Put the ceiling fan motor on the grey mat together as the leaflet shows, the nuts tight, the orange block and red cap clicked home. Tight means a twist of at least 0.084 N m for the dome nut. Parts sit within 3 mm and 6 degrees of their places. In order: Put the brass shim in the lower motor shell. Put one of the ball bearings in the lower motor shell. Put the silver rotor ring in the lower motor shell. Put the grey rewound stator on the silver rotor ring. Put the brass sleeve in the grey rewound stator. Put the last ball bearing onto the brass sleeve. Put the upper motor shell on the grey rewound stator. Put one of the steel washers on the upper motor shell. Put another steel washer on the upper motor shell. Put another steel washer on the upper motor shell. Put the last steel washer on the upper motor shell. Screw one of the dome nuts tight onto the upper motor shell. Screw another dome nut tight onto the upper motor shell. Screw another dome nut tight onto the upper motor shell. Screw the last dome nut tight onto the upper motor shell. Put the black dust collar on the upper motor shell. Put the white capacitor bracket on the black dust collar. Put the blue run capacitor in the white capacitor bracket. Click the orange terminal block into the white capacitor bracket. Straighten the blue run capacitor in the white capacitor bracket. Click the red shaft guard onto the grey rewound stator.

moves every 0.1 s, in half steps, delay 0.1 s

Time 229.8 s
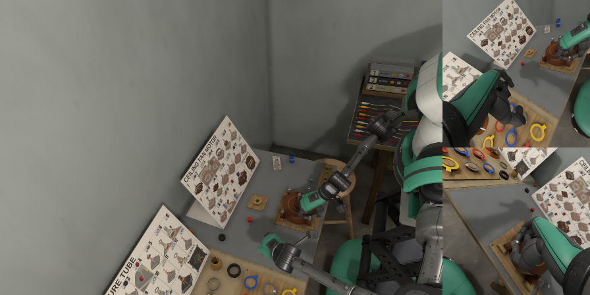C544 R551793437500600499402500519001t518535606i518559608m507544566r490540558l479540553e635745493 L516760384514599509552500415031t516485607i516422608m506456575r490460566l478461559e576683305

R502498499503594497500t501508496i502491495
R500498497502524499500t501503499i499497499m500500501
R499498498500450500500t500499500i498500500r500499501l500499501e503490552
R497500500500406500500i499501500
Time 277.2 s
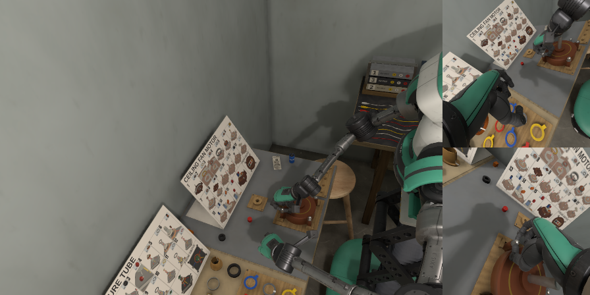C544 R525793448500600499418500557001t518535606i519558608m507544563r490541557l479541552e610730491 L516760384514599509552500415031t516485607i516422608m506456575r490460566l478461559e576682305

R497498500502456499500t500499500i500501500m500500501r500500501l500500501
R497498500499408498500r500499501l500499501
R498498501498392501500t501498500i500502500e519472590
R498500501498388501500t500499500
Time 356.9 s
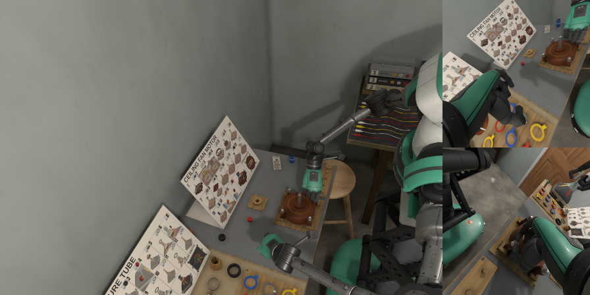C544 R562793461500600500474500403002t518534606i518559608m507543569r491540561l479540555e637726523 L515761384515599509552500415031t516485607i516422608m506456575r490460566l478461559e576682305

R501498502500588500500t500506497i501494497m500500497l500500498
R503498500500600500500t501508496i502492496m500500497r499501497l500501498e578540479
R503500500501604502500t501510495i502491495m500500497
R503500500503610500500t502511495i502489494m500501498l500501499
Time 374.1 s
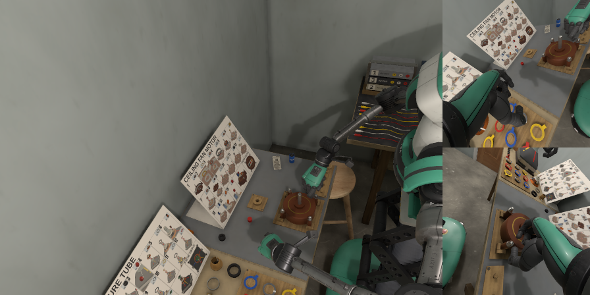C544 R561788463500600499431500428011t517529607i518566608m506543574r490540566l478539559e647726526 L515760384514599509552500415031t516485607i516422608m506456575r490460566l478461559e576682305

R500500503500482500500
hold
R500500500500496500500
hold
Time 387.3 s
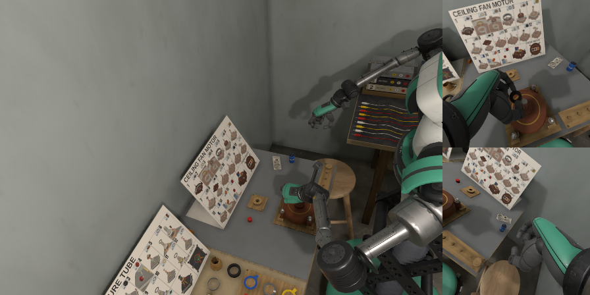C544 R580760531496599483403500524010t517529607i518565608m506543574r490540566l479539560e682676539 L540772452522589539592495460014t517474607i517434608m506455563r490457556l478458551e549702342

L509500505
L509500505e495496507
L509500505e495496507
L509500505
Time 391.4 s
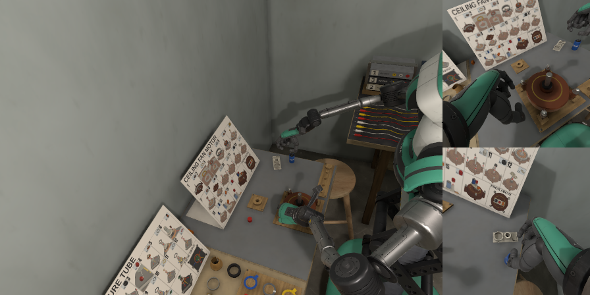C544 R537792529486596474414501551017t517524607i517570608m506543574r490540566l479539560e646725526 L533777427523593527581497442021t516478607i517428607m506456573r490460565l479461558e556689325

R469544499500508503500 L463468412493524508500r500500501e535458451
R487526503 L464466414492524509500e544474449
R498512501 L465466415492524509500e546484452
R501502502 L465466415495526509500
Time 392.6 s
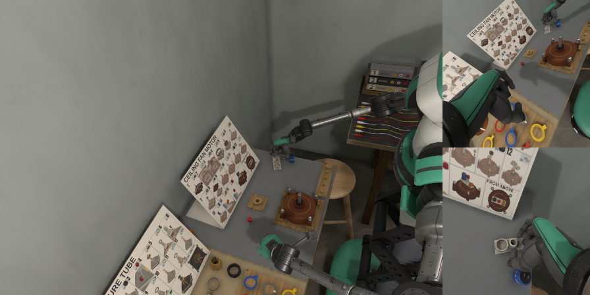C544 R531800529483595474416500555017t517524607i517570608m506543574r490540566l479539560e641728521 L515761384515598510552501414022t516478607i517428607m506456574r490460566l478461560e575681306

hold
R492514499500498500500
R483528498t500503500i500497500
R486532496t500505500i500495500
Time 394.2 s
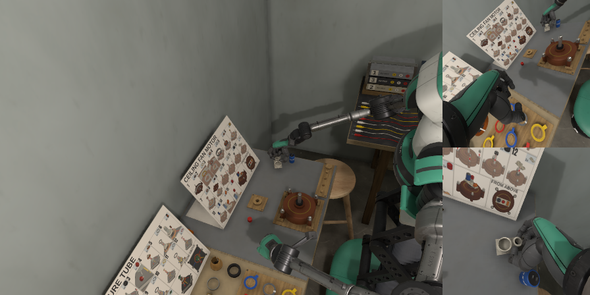C544 R530800524483595475417500556008t518530606i519562608m506543569r491540561l479540556e641730520 L515761384515598510552500414022t516478607i517428607m506456574r490460566l478461560e575681306

R532444415500514500500e537508498
R531446414499514498500m500500497r500501497l500501498
R532448415499514498500
R531446414500512500500
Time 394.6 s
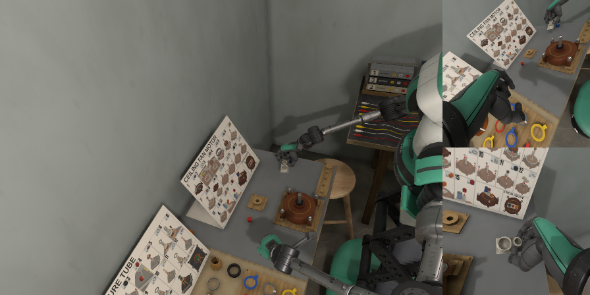C544 R537788506480595477424500565008t518530606i518562608m506543566r491540558l479540553e650733519 L515761384515598510552500414022t516478607i517428607m506456574r490460566l478461560e575681306

R531448414500512500500m500501498r499501499l500501499
R531448414499514498500
R531450414499514498500
R533456410499512498500t499507497m500501499r500501499l500501499e488522466
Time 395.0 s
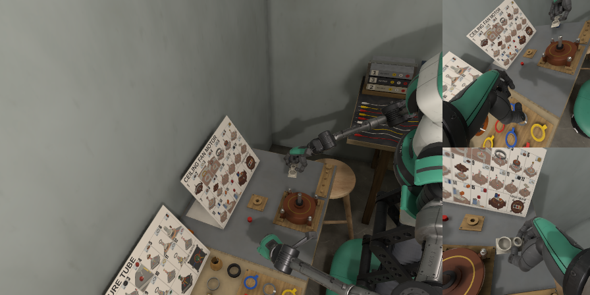C544 R544777488477595479431499572008t518530606i518562608m506544563r490541557l478541552e652737514 L515761384515598510552500414022t516478607i517428607m506456574r490460566l478461560e575681306

R534464406499512498500e483524460
R534478406499514498500e483528450
R534492408500514500500e485528443
R528506426500510500500e491522453
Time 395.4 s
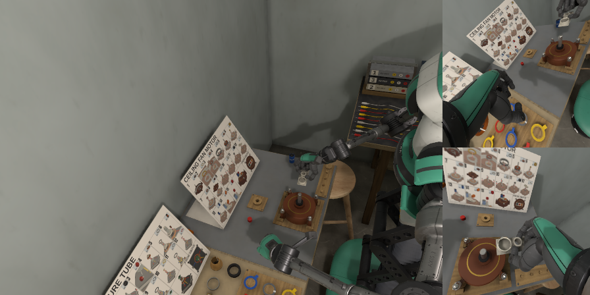C544 R551769469475595481439500579008t518530607i518562608m506545562r490542556l478542551e649742505 L515761384515598510552500414022t516478607i517428607m506456574r490460566l478461560e575681306

R520514448499506498500
R510516474
R501510492
hold
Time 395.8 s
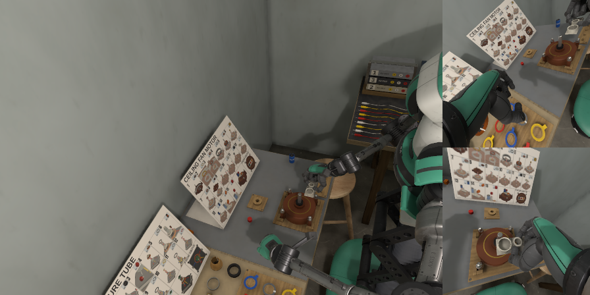C544 R556771458474595482443500582008t518530607i518562608m506545562r490542556l478542551e648746498 L515761384515598510552500414022t516478607i517428607m506456574r490460566l478461560e575681306

hold
hold
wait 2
R481500495503500500500
R460502489504500502500
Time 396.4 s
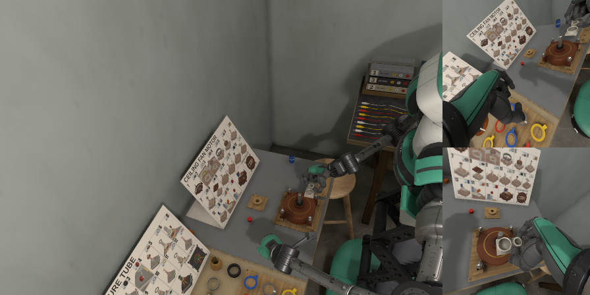C544 R555772458475595482443500582008t518530607i518562608m506545562r490542556l478542551e648746498 L515761384515598510552500414022t516478607i517428607m506456574r490460566l478461560e575681306

R449502484504500502500
R450502486504500502500
R467502491
R486500496
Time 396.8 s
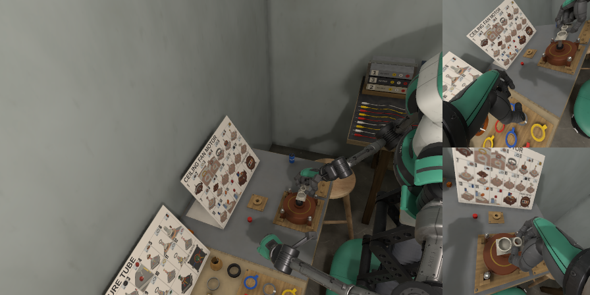C544 R545773455474595485443497582008t518530607i518562608m506545562r490542556l478542551e639746492 L515761384515598510552500414022t516478607i517428607m506456574r490460566l478461560e575681306

R497498500 L503498500
hold
hold
R500500500
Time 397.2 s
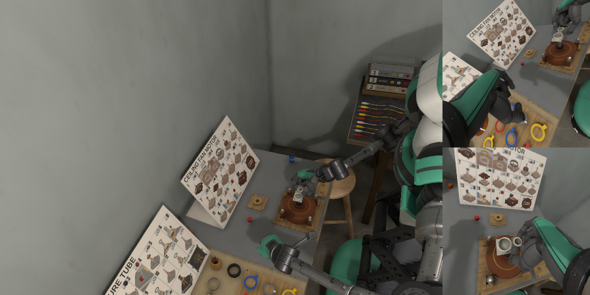C544 R544773454473595485443497582008t518530607i518562608m506545562r490542556l478542551e639746492 L515761384515598510552500414022t516478607i517428607m506456574r490460566l478461560e575681306

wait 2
R500502500
R500504500
R500506500
R500508500
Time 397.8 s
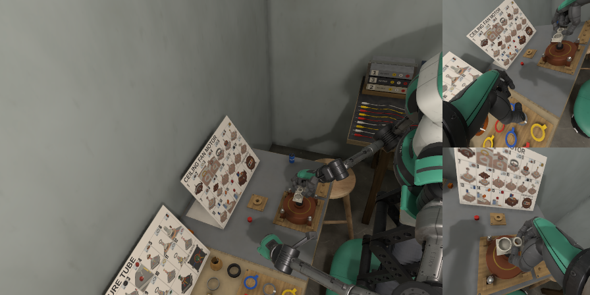C544 R544773454473595485443497582008t518530607i518562608m506545562r490542556l478542551e639746492 L515761384515598510552500414022t516478607i517428607m506456574r490460566l478461560e575681306

R500508500
R500508500
R500510500
R500510500
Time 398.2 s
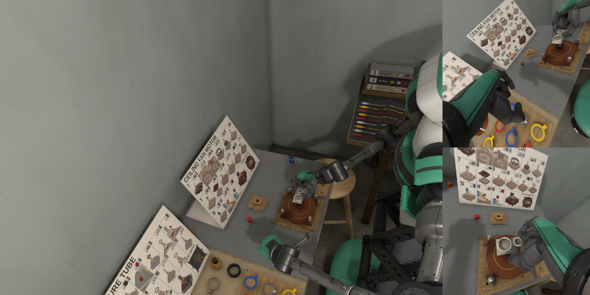C544 R544775454473595485443497582008t518530607i518562608m506545562r490542556l478542551e639746491 L515761384515598510552500414022t516478607i517428607m506456574r490460566l478461560e575681306

R500510500
R500510500
R501508502
hold
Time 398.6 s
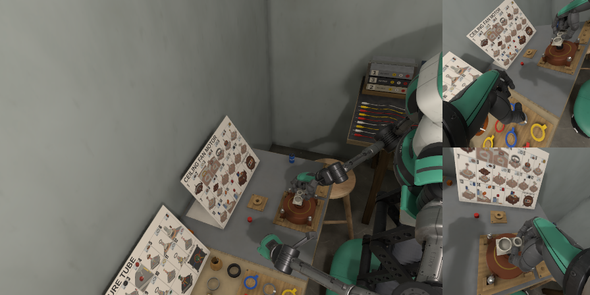C544 R544778454473595485443497582008t517530607i518562608m506545562r490542556l478542551e640747491 L515761384515598510552500414022t516478607i517428607m506456574r490460566l478461560e575681306

hold
hold
R500516500e499498506
R500534500
R500540500
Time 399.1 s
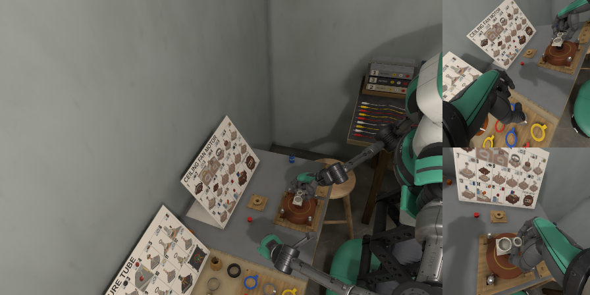C544 R544779454473595485443497582008t517530607i518562608m506545562r490542556l478542551e640746492 L515761384515598510552500414022t516478607i517428607m506456574r490460566l478461560e575681306

R503534500
R503526500
R500518500
R500510500
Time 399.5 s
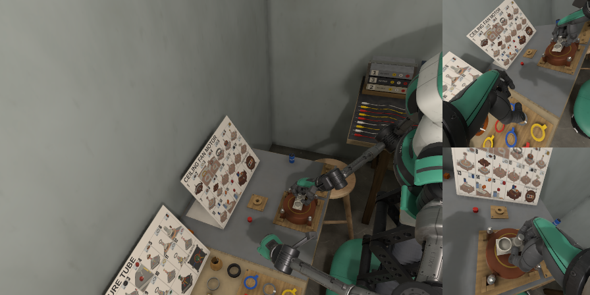C544 R544786455473595485443497582008t518530607i518562608m506545562r490542556l478542551e641747491 L515761384515598510552500414022t516478607i517428607m506456574r490460566l478461560e575681306

hold
hold
Rt500505498i501493497r500501500
Rt500502499i500497499r500501500
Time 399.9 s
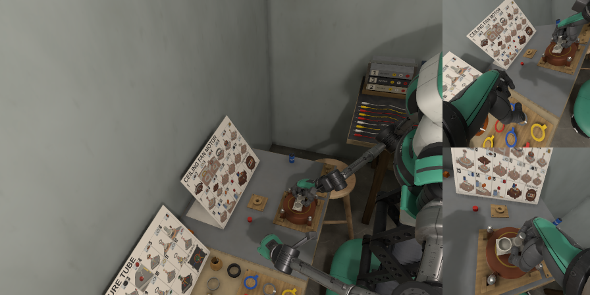C544 R544788455473595485443497582008t518530607i518562608m506545562r490542556l478542551e641747491 L515761384515598510552500414022t516478607i517428607m506456574r490460566l478461560e575681306

Rt500499500i500501500r500499500
Rt500498500r500499500
Rt500497500i500502500
Rt500497500i500502500
Rt499496500i499504500
Rt500498500m500499504r500500503l501498502
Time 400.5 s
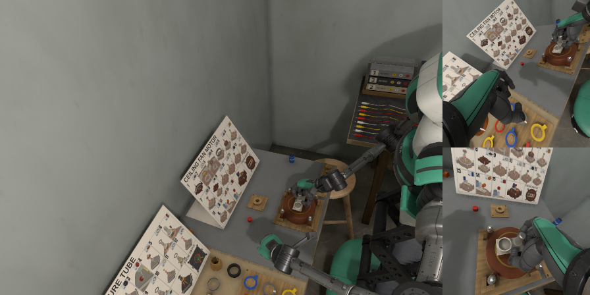C544 R544788455473595485443497582013t518527607i518565608m506545562r490542556l478542551e641747491 L515761384515598510552500414022t516478607i517428607m506456574r490460566l478461560e575681306

Ri500502499m500498507r500499503l500499503
Rm500498507r500499507l501498506
R500498500m500500506l500499504
R500486500m500500505
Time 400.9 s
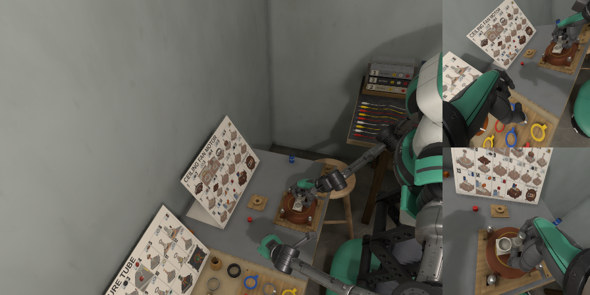C544 R544788455473595485443497582015t517525607i517568608m506543569r490541560l478540554e641747491 L515761384515598510552500414022t516478607i517428607m506456574r490460566l478461560e575681306

R501472504t499498500i499503500r500500502l500500502
R511468517500498500500t499497500i499504500m500500502r500500502
R519474536500494497500
R517490566502488496500i500501500r500500502l500500501e528482560
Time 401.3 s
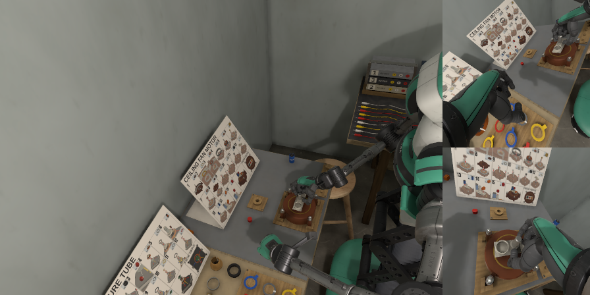C544 R545783456473595485443497582018t517524607i517570608m506543574r490541564l478540558e642747493 L515761384515598510552500414022t516478607i517428607m506456574r490460566l478461560e575681306

R509504591502482496500e531470577
R503510603502478496500
R501512604502476496500l501499501
R501512604502476496500
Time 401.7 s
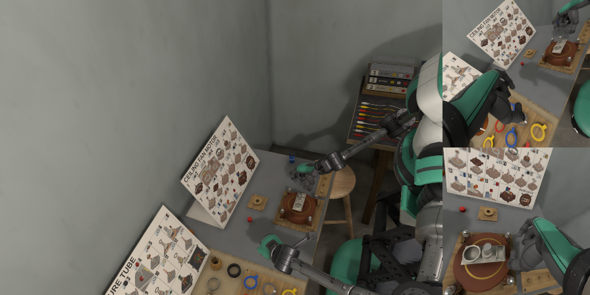C544 R547783473478596484433498574020t516522607i517572608m506543574r490541566l478540559e649741507 L515761384515598510552501414022t516478607i517428607m506456574r490460566l478461560e575681306

R501510604503478495500
R501510604503478495500
R504512604505478496500e518448555
R504512604503478497500
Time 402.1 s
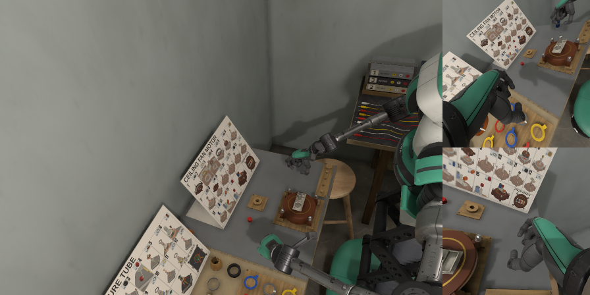C544 R547786495485597483421499562020t516522607i517571608m506543574r490541566l479539560e655732520 L515761384515598510552501414022t516478607i517428607m506456574r490460566l478461560e575681306

R501512604503478497500
R502510601505478496500
R502512596505480496500
R502518576503484497500
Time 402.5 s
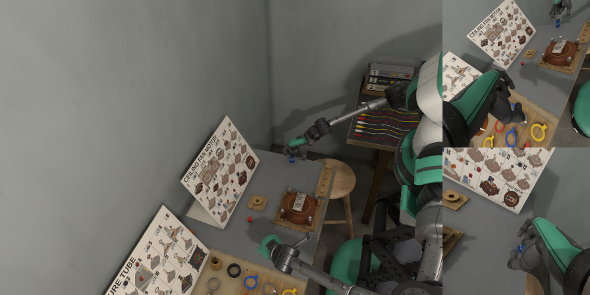C544 R548788518491598484412499547020t516522607i517571608m506543574r490541566l479539560e657722529 L515761384515598510552500414022t516478607i517428607m506456574r490460566l478461560e575681306

R502524550502490499500
R503520523
R501510504
R499504498
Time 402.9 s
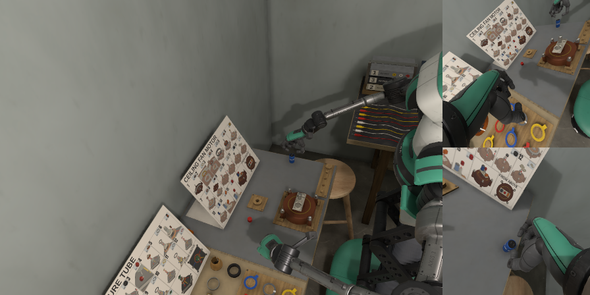C544 R548792530493598484408500540020t516522607i517571608m506543574r490541566l479539560e656719531 L515761384515598510552500414022t516478607i517428607m506456574r490460566l478461560e575681306

hold
hold
hold
hold
R497512497
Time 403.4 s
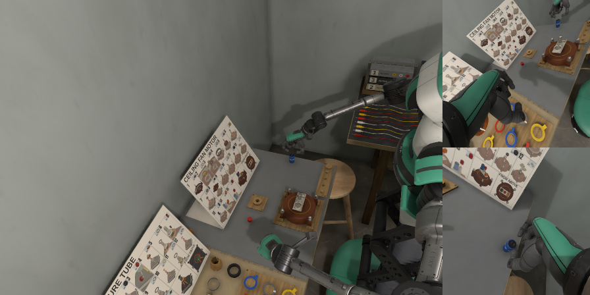C544 R548793529493599484408500540020t516522607i517571608m506543574r490541566l479539560e655719531 L515761384515598510552500414022t516478607i517428607m506456574r490460566l478461560e575681306

R495524497
R495530497
R496528498t500503500i500497500
R499524498t501505500i501495500
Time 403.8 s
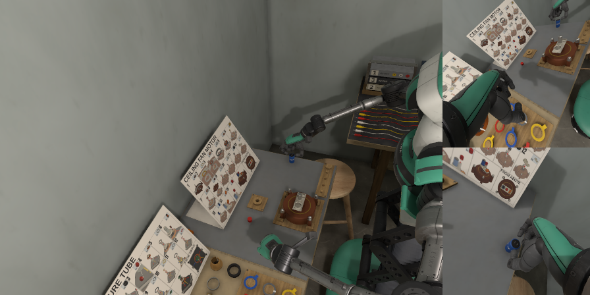C544 R547798529493599484408500540020t516522607i517571608m506543574r490541566l479539560e654721529 L515761384515598510552500414022t516478607i517428607m506456574r490460566l478461560e575681306

R502520499i501495500
R503512500i501495500
Rt500497500i500495500
R500502500i500498500
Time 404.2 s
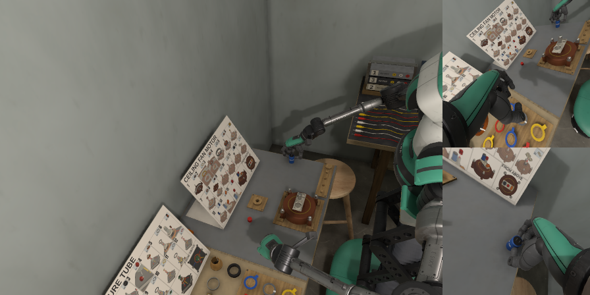C544 R547801529493599484408500540013t517526607i518565608m506543574r490541566l479539560e653723528 L515761384515598510552500414022t516478607i517428607m506456574r490460566l478461560e575681306

Rt500500499i500499499r500500499l500500499
R499496498500498500500t500503499i500499499m500500497r500500497l500500498
R498474491500496500500l500500497
R498452478500494500500t500502500i500498500m500500497r500500497
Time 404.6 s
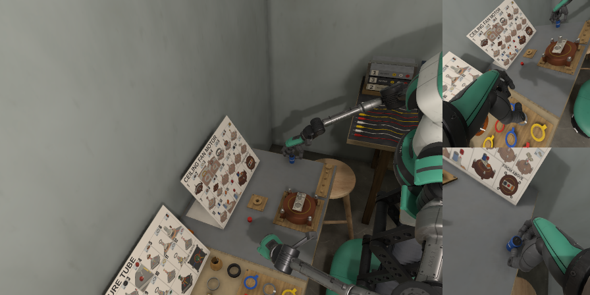C544 R547800528494599484408500539012t517526606i518564607m506543572r490541564l479539558e653723529 L515761384515598510552500414022t516478607i517428607m506456574r490460566l478461560e575681306

R496440450500488500500t500502500m500500497r500500497l500501498
R491438422500480500500
R490438411500476500500i500497499r499501498l500501499
R491438409500476500500t500502499i501496499e488488507
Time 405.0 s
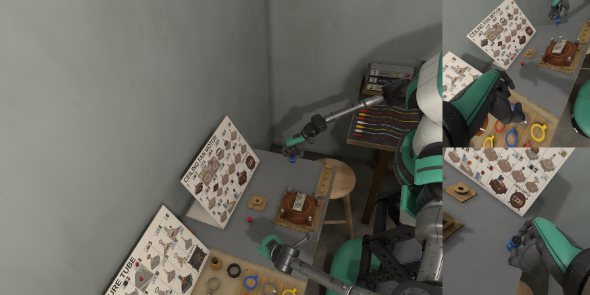C544 R546788516495599484404500529011t517527607i518564608m506543569r490541561l479540556e654720530 L515761384515598510552500414022t516478607i517428607m506456574r490460566l478461560e575681306

R493440408499476498500l500500499e482490507
R491438409499476498500i501496498m500501499r500500499
R491440409497476500500t500502499m500501498l500500498
R491438409498476501500t500503499i501495498m500501498r500501498l501501498
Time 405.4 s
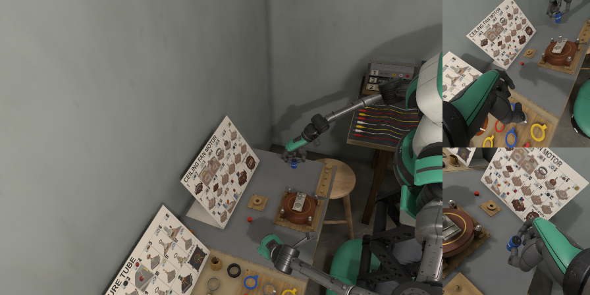C544 R545775496498599484401500512011t517528607i518563608m506544568r490541560l478540555e651719531 L515761384515598510552500414022t516478607i517428607m506456574r490460566l478461560e575681306

R492444407500476500500m500500498
R491450402500476500500t500503498m500500498r500501498
R490462398499476498500l500500499
R490472395497476500500
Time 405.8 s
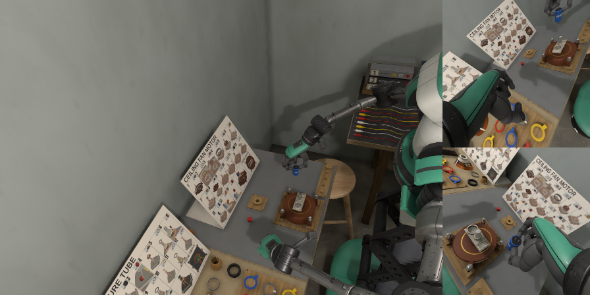C544 R543764476501599484400500494011t518528607i518564608m506544565r490542558l479541553e643720529 L515761384515598510552500414022t516478607i517428607m506456574r490460566l478461560e575681306

R490486392497476500500e444514468
R492500394500476500500
R494528413500474500500
R496556437498474501500
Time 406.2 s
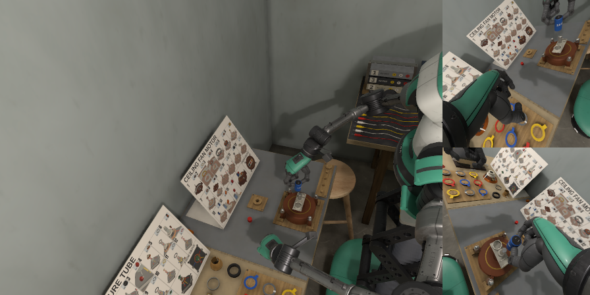C544 R541763453504599484403500476011t518528607i518564608m506544565r490542558l478541552e631724521 L515761384515598510552500414022t516478607i517428607m506456574r490460566l478461560e575681306

R499568467498480501500
R501562492498488501500
R501540502
R501520502500498500500
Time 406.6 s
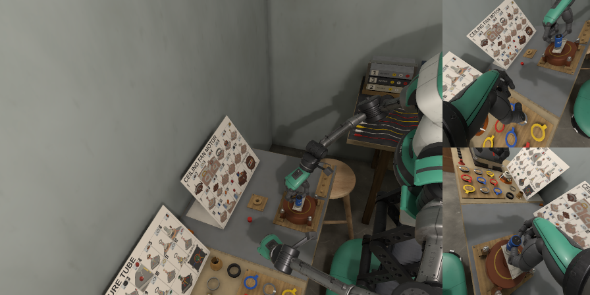C544 R541776447507599484407500463011t518528607i518564608m506544565r490542558l478541552e628728516 L515761384515598510552500414022t516478607i517428607m506456574r490460566l478461560e575681306

hold
hold
hold
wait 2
R500500503493500501500
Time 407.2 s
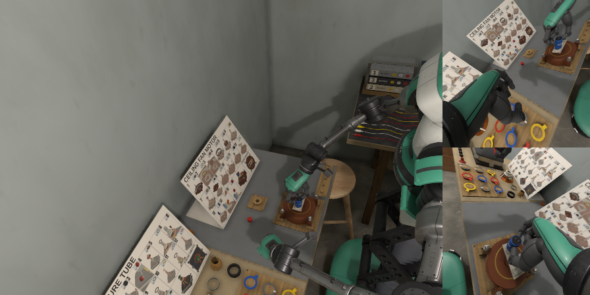C544 R541777447507599484407500463011t518528607i518564608m506544565r490542558l478541552e628728516 L515761384515598510552500414022t516478607i517428607m506456574r490460566l478461560e575681306

R498502507486500498500
R499504508483502498500
R499502508484502500500
R499500506490500500500
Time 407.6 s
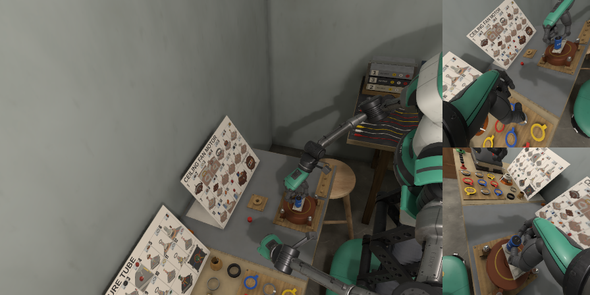C544 R541778448507597476407498463011t518528607i518564608m506544565r490542558l478541552e630728517 L515761384515598510552500414022t516478607i517428607m506456574r490460566l478461560e575681306

R500500503496500501500
hold
hold
hold
